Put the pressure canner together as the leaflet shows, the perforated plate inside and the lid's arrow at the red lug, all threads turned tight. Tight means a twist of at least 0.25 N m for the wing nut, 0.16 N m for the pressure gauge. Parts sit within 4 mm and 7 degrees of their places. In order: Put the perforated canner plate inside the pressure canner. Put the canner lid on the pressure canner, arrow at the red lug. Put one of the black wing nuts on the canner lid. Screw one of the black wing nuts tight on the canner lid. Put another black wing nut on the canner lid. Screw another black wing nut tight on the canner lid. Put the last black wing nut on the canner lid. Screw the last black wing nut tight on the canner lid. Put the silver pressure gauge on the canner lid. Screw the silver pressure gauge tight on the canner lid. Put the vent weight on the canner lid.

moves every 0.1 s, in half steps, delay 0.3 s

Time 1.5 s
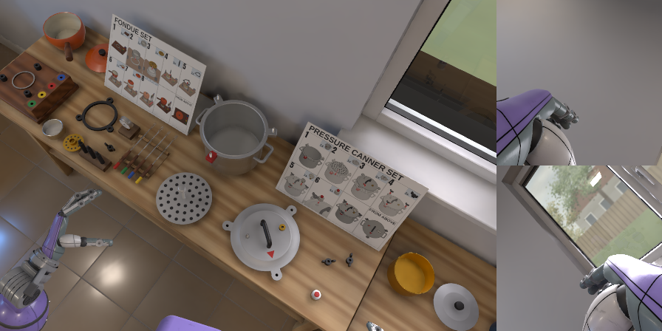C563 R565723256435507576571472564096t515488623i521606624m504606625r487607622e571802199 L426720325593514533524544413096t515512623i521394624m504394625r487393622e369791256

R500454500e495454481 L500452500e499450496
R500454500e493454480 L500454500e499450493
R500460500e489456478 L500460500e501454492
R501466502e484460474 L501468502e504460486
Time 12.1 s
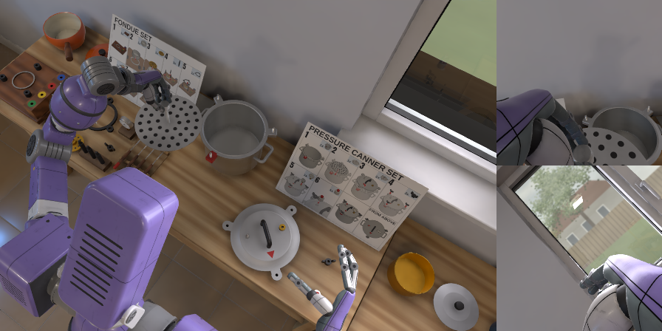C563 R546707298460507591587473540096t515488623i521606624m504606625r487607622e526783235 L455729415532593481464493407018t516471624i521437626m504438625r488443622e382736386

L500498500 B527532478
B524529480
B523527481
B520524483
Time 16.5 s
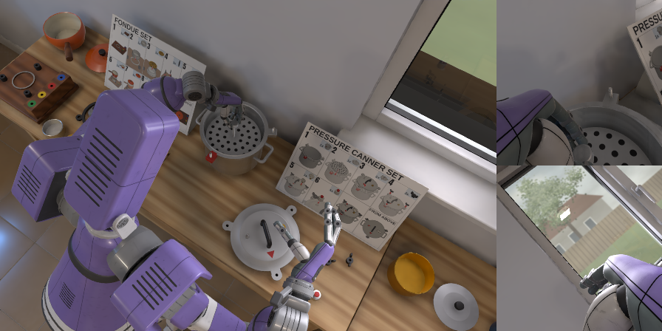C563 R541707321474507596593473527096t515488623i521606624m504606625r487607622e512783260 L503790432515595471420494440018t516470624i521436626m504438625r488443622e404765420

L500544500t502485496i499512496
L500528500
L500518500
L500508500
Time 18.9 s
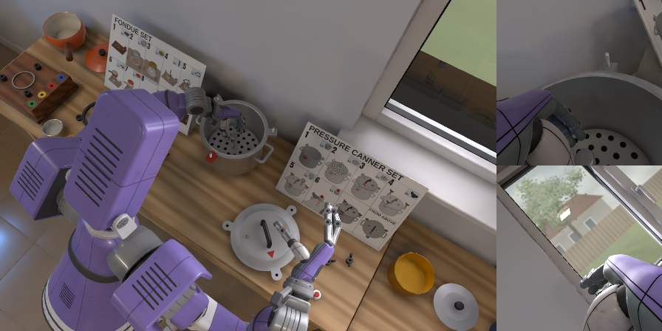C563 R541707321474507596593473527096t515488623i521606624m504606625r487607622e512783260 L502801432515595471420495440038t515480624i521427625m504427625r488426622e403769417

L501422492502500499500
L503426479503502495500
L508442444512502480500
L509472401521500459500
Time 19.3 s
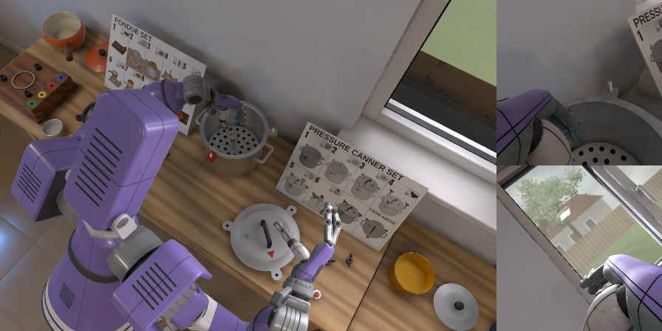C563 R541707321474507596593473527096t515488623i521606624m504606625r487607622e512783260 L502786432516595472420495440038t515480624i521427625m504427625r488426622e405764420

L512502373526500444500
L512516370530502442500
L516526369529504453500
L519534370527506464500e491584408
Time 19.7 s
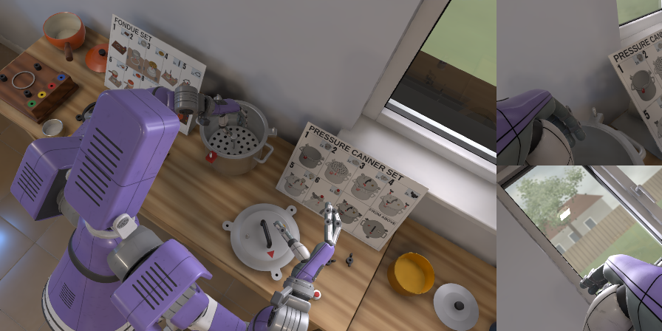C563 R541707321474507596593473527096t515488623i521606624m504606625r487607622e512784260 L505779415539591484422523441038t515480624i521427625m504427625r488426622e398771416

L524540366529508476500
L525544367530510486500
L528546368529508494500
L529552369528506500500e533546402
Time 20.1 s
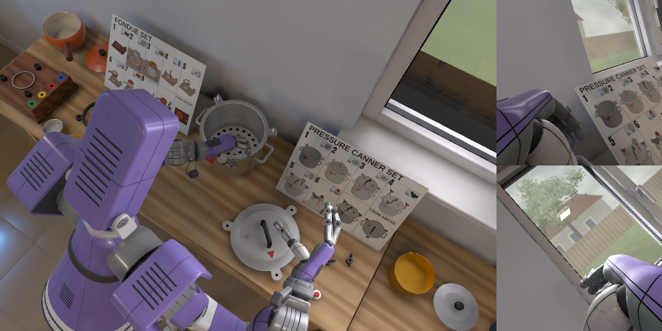C563 R541707321474507596593473527096t515488623i521606624m504606625r487607622e512784260 L510785389562579500431554452038t515480624i521427625m504427625r488426622e395789397

L533558374531504503500e536536403
L535562380532502504500e536528403
L537564391531500500500e534520407
L538564411527498495500e530510423
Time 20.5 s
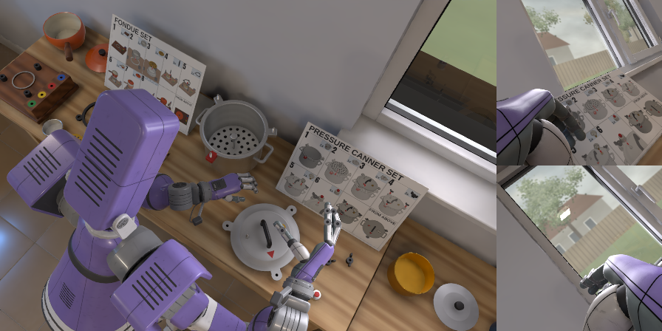C563 R541707321474507596593473527096t515488623i521606624m504606625r487607622e512783260 L517796360563576516430565470038t515480624i521427625m504427625r488426622e402799377

L535558442519500495500
L530546470510502497500
L516526492504502499500
L507510499502500499500
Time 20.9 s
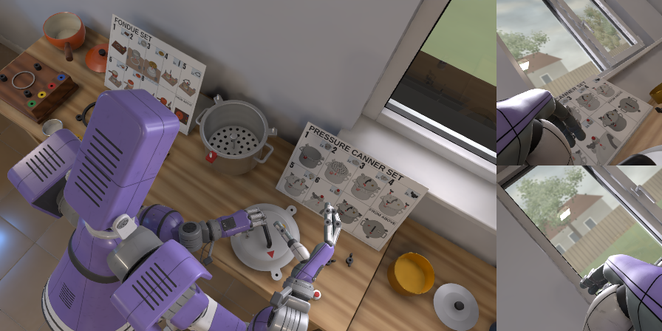C563 R541706321475507596593473526096t515488623i521606624m504606625r487607622e512783260 L524807345564571528431570481038t515480624i521427625m504427625r488426622e409802361

hold
hold
L507510505t500499500i500501500r500502500
L515522508t500498500r500503500
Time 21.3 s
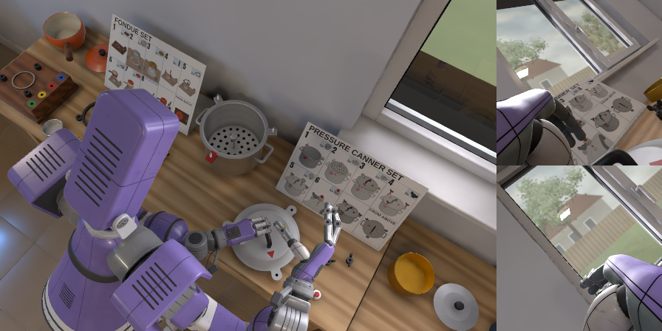C563 R541707321474507596593473527096t515488623i521606624m504606625r487607622e512783260 L526811344565570530432571482038t515480624i521427625m504427625r488426622e410802359

L519528510t500492499i499504500m501502500
L520528509t500499500i499500500m501500500
L519526510t500493499i500504500m500502500
L515522508t500502500i500501500
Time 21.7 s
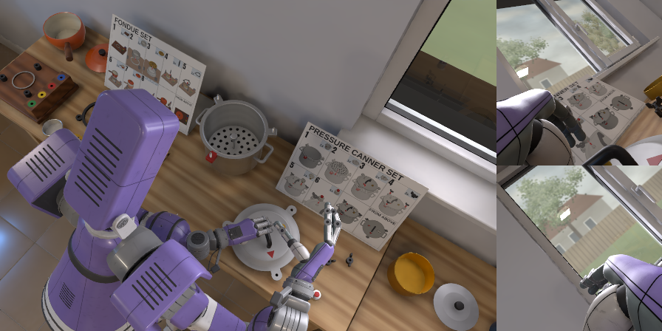C563 R541707321474507596593473527096t515488623i521606624m504606625r487607622e512783260 L528814345565570530432571482034t515477624i521428625m504427625r488429622e412801359

L509512505t500497500i500502500m500501500
Lt500503500i500499500m500501500
L500500500
Lt500503500
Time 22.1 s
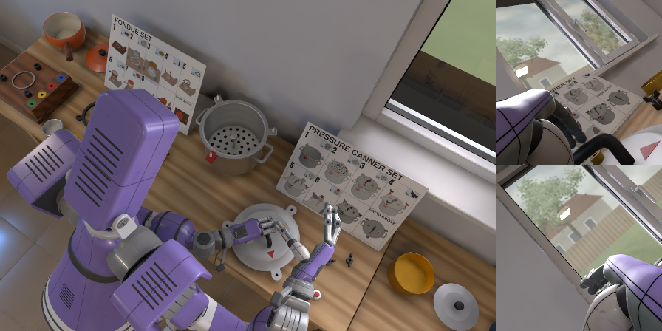C563 R541707321474507596593473527096t515488623i521606624m504606625r487607622e512783260 L532819347565570530432571482029t515474624i521431625m504429625r488429622e414801359

Lt500498500i500503500m500502500r500503500
Lt500496500i500505500m500504500r500505500
Lm500504500r500505500
Lt500497500i500505500m500504500r500505500
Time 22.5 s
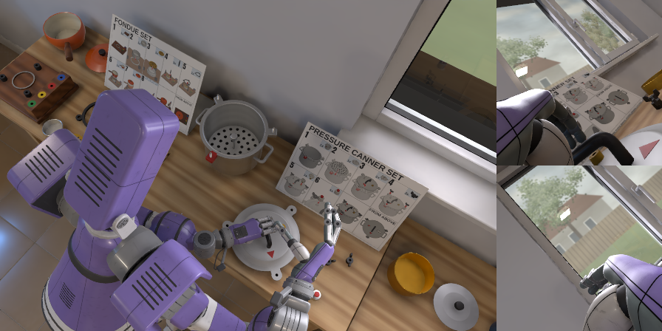C563 R541707321474507596593473527096t515488623i521606624m504606625r487607622e512783260 L532819347565570530432571482029t515475624i521432625m504431625r488431622e414801359

Lt500497500i500505500m500504500r500505500
Li500505500m500504500r500505500
Lt500497500i500505500m500504500r500506500
Lt500497500i500505500m500504500r500506500
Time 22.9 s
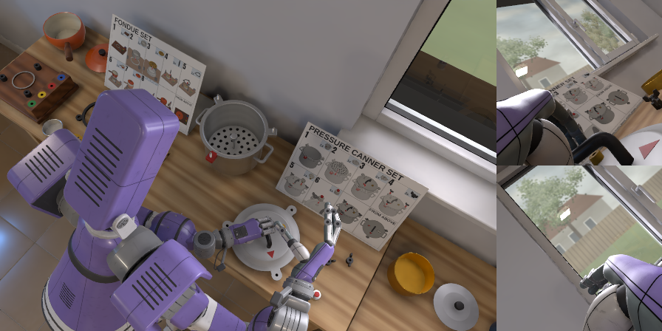C563 R541707321474507596593473527096t515488623i521606624m504606625r487607622e512783260 L532819347565570530432571482020t515471624i521437625m504435625r488437622e414801359

Lt500497500i500505500m500504500r500506500
Lt499497500i500505500m500504500r500500499
Lt499501500i500506500m500504500
Li500501499m500504500
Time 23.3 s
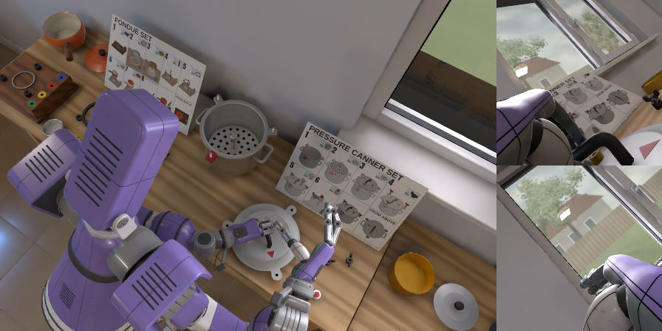C563 R541707321474507596593473527096t515488623i521606624m504606625r487607622e512783260 L532819347565570530432571482011t516468624i521443626m504440625r487442623e414801359

Lt500499500i500502499m500499500
Lt502484496i499511496m500503498r500502499
Lt503470488i499519492m500508496r500503499
Lt505463481i498525488m501511495r501505498
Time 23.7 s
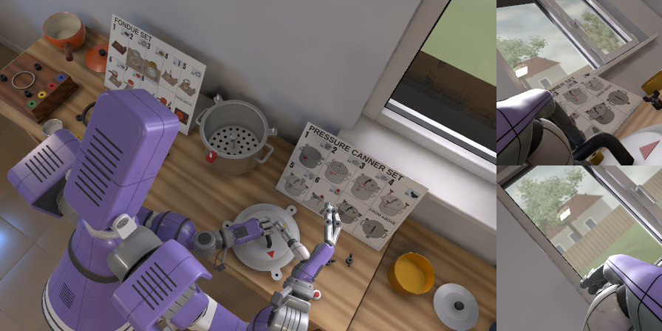C563 R541707321474507596593473527096t515488623i521606624m504606625r487607622e512783260 L532819347565570530432571482009t515468624i521445626m504443625r487441621e414801359

L499496498
L499482498500500500500i502525488m501510495r501505498
L500466497i499524488
L500440497e505498509
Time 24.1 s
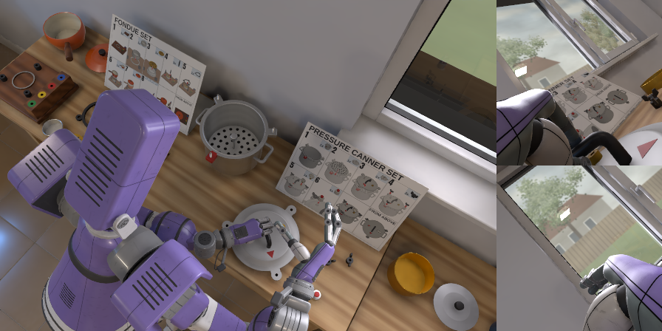C563 R541707321474507596593473527096t515488623i521606624m504606625r487607622e512783260 L532819347565570530431571482002t515463623i520447625m505445624r488442621e414801359

L502422499t504463481i498521489m500506497r500502499
L497422497
L495442497i498520489m500505497r500502500
L496464498
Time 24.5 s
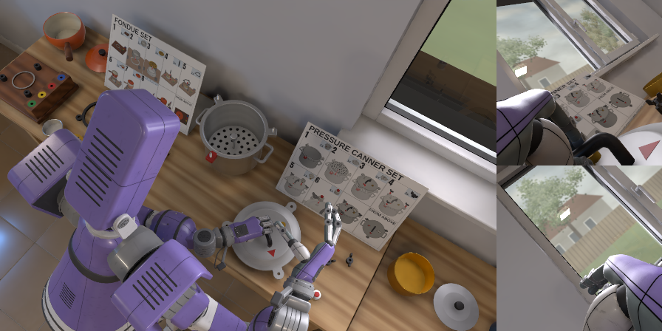C563 R541707321474507596593473527096t515488623i521606624m504606625r487607622e512783260 L532811347565570530431571482000t516464623i521451624m505450623r488445620e415801360

Lt505467483i497520490m500504499
Lr500503499
L499492498t506467483
Lt506466482i497520489r500503499
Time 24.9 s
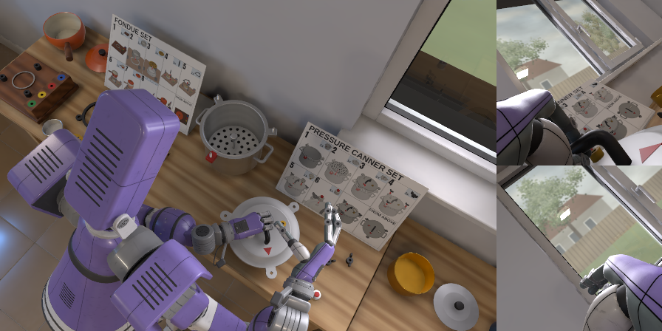C563 R541707321474507596593473527096t515488623i521606624m504606625r487607622e512783260 L532804347565570530431571482000t514461622i521453624m505453621r488445620e416800360

hold
L497492497
hold
L497492497r500503499
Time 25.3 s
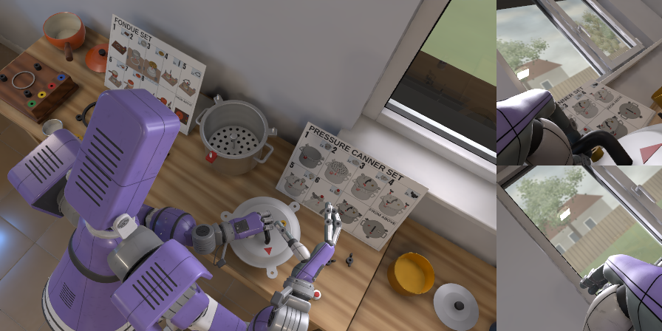C563 R541707321474507596593473527096t515488623i521606624m504606625r487607622e512783260 L532804347565570530432571482000t515462623i521453624m505454621r488447620e416800360

Lt507465482
hold
hold
L497474500r501503499
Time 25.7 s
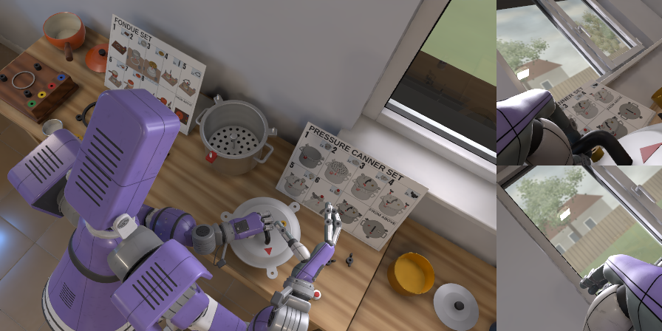C563 R541707321474507596593473527096t515488623i521606624m504606625r487607622e512783260 L532804347565570530432571482000t515462623i521453624m505454621r488447620e416800360

L495450504498502501500
L493418511498504501500t505465481e516492523
L489402522500506503500e523490538
L485388538500508500500e523484556
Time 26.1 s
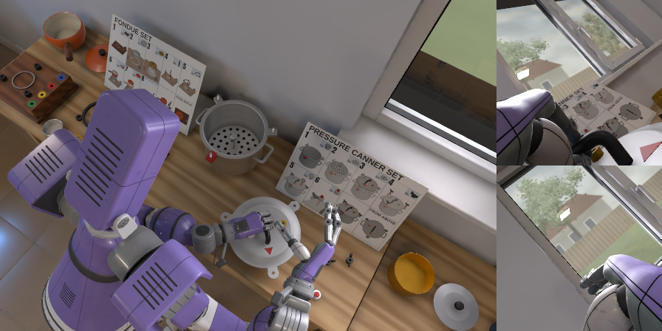C563 R541707321474507596593473527096t515488623i521606624m504606625r487607622e512783260 L532799347565570529432571483000t515462623i521453624m505454621r488448620e416800361

L481394552498512501500e519480573
L477398569498518501500e511470595
L473410577498522501500e498462611
L469420591500522500500e480450626
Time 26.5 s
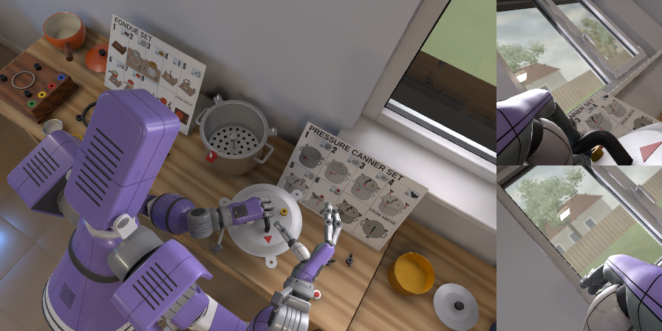C563 R541707321474507596593473527096t515488623i521606624m504606625r487607622e512783260 L529778356567570524430571487000t515462623i521453624m505454621r488448620e420797371

L468432596498524501500e461436631
L465442605498526501500e439422634
L463450609497528500500e423408626
L464462613497528500500e410396617
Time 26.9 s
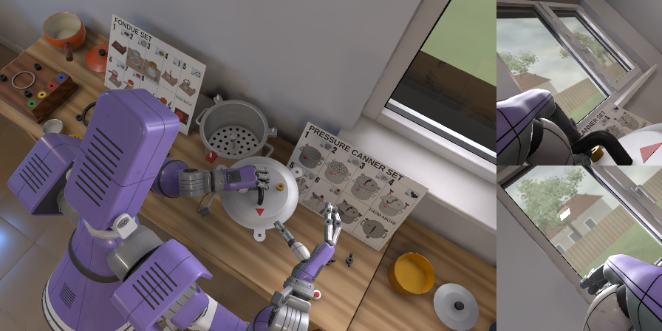C563 R541707321474507596593473527096t515488623i521606624m504606625r487607622e512783260 L524765371569571513429570498000t515462623i521453624m505454621r488448620e417787395

L464472610497528500500e410382598
L468480599498524501500e422378578
L472484585498520501500e438378560
L480488566497514500500e459394542
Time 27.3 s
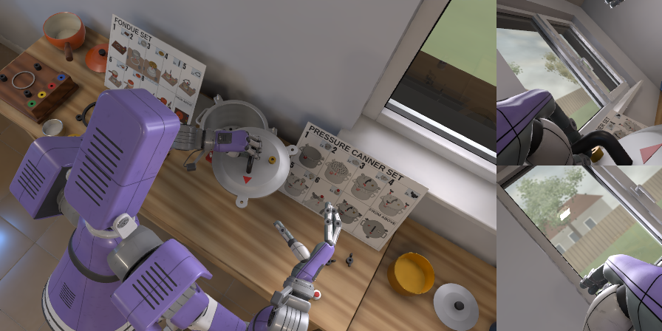C563 R541707322474507596593473527096t515488623i521606624m504606625r487607622e512784260 L518759392571571498430570512000t515461623i521453624m505454621r488448620e400768418

L484492555497510500500e472414529
L486496546498508501500e484450516
L486494543498506501500e488490502
L484498550498510501500e495534488
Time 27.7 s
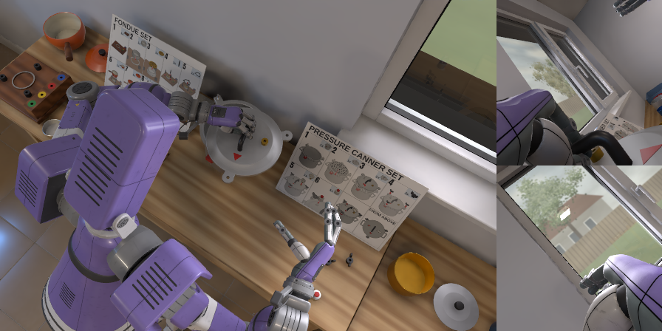C563 R541707322474507596593473527096t515488623i521606624m504606625r487607622e512784260 L513758407570571489432571520000t515461623i521453624m505454621r488448620e390747428

L480506566500516500500e505556481
L474524581500522500500e515558480
L472536585499522498500t506465481e524544485
L475542567497518500500e527528488
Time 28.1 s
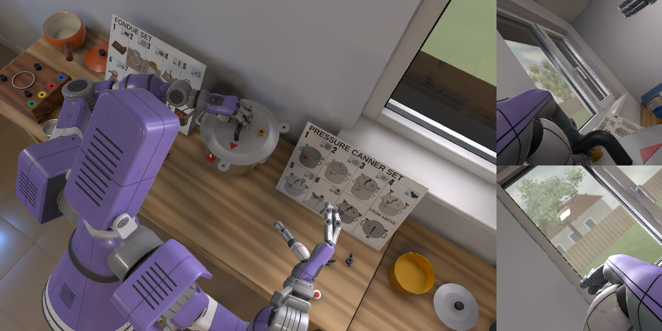C563 R541707321474507596593473527096t515488623i521606624m504606625r487607622e512783260 L511760417569571483433571524000t515461623i521453624m505454621r488448620e389752426

L485540538500512500500e519518492
L493526514e512508495
Le503502500
L497494500
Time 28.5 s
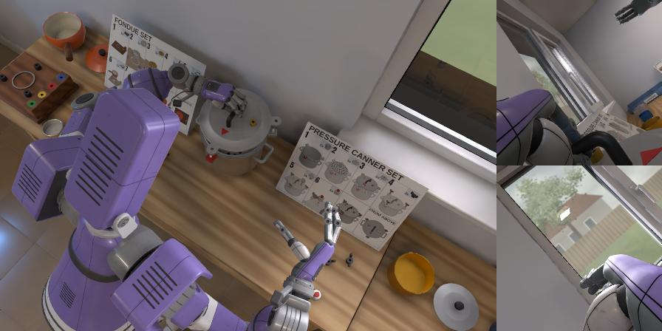C563 R541706322474507596593473527096t515488623i521606624m504606625r487607622e512783260 L506769431567569474438572531000t515461623i521453624m505454621r488448620e394760422

hold
hold
hold
L499498498498500504500t507465482
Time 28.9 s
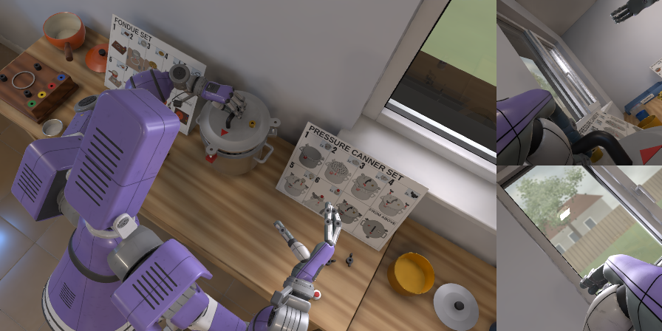C563 R541707322474507596593473527096t515488623i521606624m504606625r487607622e512783260 L506772431567569474438572532000t515461623i521453624m505454621r488448620e395761422

L497504500497502505500
L497508500
L497504500497502503500
L497500500
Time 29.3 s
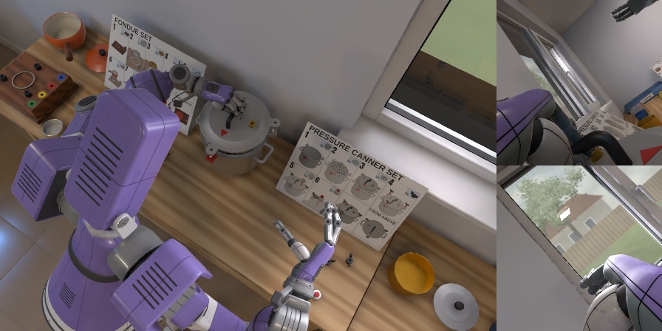C563 R541707322474507596593473527096t515488623i521606624m504606625r487607622e512783260 L506773431565570472437571531000t515461623i521453624m505454621r488448620e395761422

Lt507465481
Lr500502499
hold
hold
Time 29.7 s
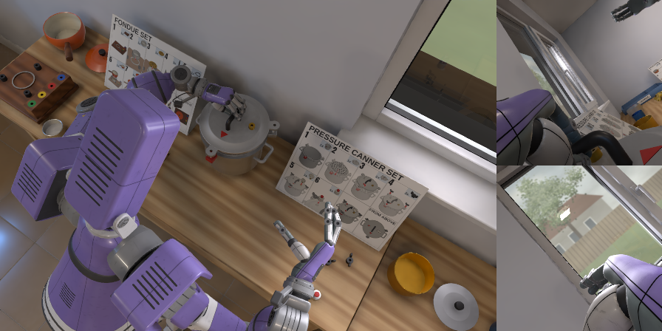C563 R541707322474507596593473527096t515488623i521606624m504606625r487607622e512783260 L506775431565570471437571530000t515461623i521453624m505454621r488448620e396762422

L496498498
L496504498501502502500
L497508500
L498504501501500502500
